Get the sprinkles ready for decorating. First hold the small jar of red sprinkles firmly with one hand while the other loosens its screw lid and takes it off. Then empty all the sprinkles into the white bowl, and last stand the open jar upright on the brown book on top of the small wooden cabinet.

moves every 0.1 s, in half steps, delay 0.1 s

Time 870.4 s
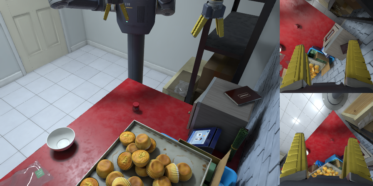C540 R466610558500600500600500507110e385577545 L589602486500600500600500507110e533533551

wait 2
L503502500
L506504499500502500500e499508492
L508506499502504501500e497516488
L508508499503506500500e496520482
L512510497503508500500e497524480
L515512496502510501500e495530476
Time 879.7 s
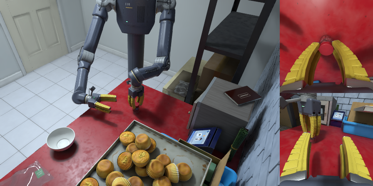C540 R464713470597500476476500403086e405686567 L500724483500600500576500565031e546686552

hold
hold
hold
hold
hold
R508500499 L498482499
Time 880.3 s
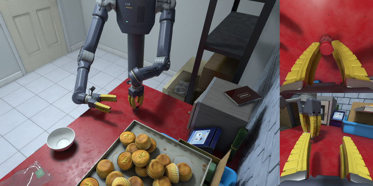C540 R464713470597500476476500403086e405686567 L500724482500600500576500565030e546686552

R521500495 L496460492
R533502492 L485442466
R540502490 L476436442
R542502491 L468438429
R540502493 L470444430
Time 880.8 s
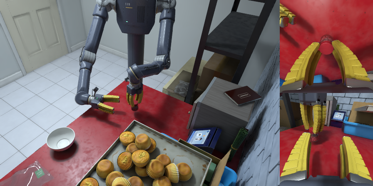C540 R473713468597500476476500403086e411686564 L495710472500600500576500565033e541673542

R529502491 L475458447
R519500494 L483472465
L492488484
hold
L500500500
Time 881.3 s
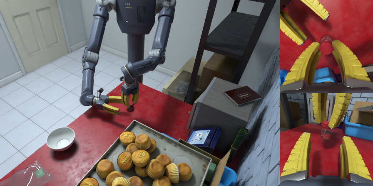C540 R477713467597500476476500403086e414686563 L491704464500600500576500565033e533663537

R500500500
R503500500500500500496
R512500497
R528500493500500500489
R546502489
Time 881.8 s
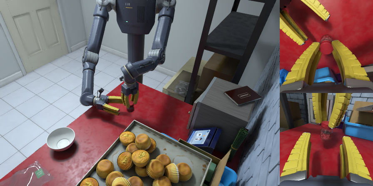C540 R479713467597500476476500403078e416685562 L491704464500600500576500565030e533663537

R557502487500500500495
R557502487
R548504488
R536502492500500500497
R521500495
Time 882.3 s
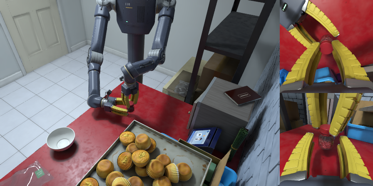C540 R493714463597500476476500403068e426683557 L491704464500600500576500565030e533663537

R508500499
hold
R500502500500500500460
R500500500500500500460
R500500500500500500460
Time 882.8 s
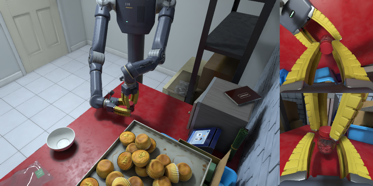C540 R494714463597500476476500403050e427682557 L491704464500600500576500565030e533663537

R500500500500500500460
R500500500500500500490
R500500500500500500490
R500500500500502500490
hold
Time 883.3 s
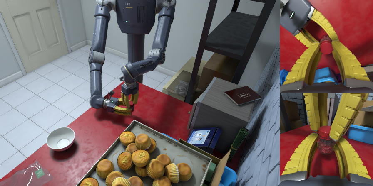C540 R494714463597500477477500403045e427682556 L491704464500600500577500564030e533663537

hold
hold
L501500498
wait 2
L501500498500478500500
L501500498500456500500
L501500498500432500500
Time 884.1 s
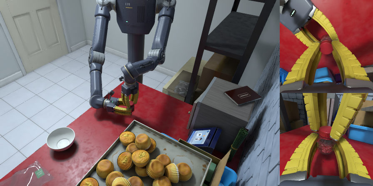C540 R494714463597500478478501403045e427681556 L491704464500600500568500574030e532663537

L500500497500414500500
L498500499500400500500
L500500500500392500500
L499500502500388500500
L500500500501388498500e471500509
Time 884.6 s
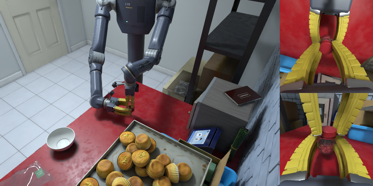C540 R494714463597500476476501403045e427682557 L491704464500600499473500596030e525666541

L500500500501390498500e472496507
L500498500500392500500e471496509
L499498502502392501500e470496510
L497500500502390501500e470494507
L498500499502392501500
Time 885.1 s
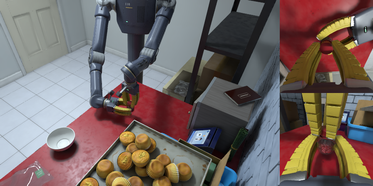C540 R494714463597500476476501403045e426683557 L491704464500600500407500537030e517665544

L500498500501392498500e478494506
L500498500500394500500e492496501
L499498502500396500500e494498501
L500498500500396500500e500498500
R500500500500500500500 L497498500499394502500e501500498
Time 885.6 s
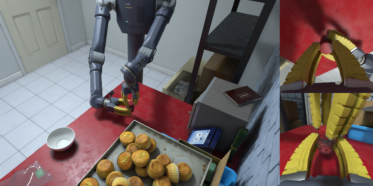C540 R494714463597500476476500403045e427683557 L492703464501600500418501443030e514664544

L498500499499396502500e503500500
L498498499499396502500e503502500
L500498500499396502500e499500502
L500496500499396502500e499502502
L498496499497396500500e498502503
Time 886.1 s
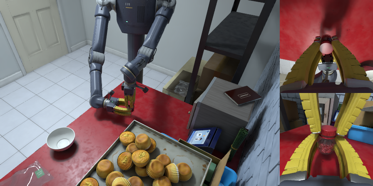C540 R494714463597500476476499403045e427682557 L492703464500600501501501400030e514664544

L498496499497396500500e502502501
L498494499497396500500e499502502
L500494500497396500500e499502502
L498494499497396500500e496500502
L500496500500396500500e498500499
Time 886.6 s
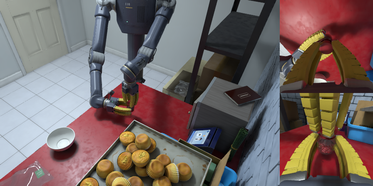C540 R494714463597500476476500403045e427683557 L491702464500600500588500452030e514664544

L500498500502402501500e508500496
L501498498500420500500e512502494
L502498501500444500500e504500498
L500500500500472500500
hold
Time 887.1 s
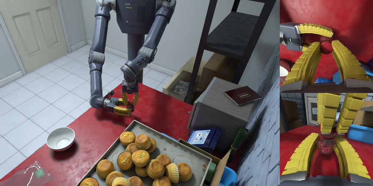C540 R494714463597500476476500403045e427683557 L491701464500600500600500503030e515664544

L500500500
hold
hold
hold
hold
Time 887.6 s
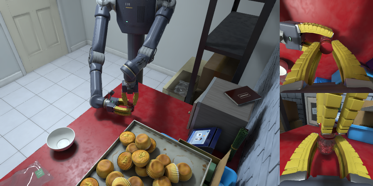C540 R494714463597500476476500403045e427683557 L491701464500600500600500503030e515664544

hold
hold
L502486501500502500500
R497500498 L506474502500508500500
R482494487504508495500 L520478503500526500500
